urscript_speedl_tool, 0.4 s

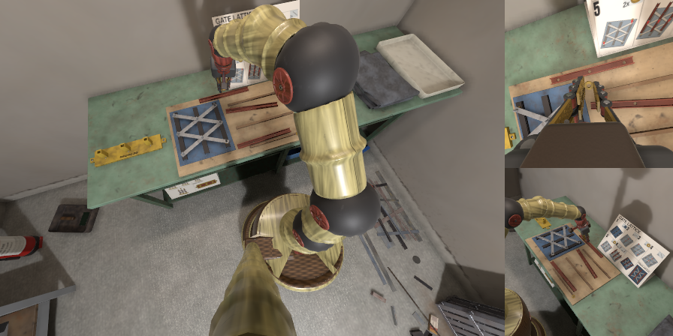R -132 598 638, -16 93 34, 98 12 13, 18. Base. Camera 714, 0 93 36, 100 0 0

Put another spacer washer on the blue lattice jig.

speedl(in_tool([-0.075, -0.104, 0.037, -0.24, -0.54, 0.30]), a=5)
rq_move(232)
set_base([0.000, 0.000, 0.000])
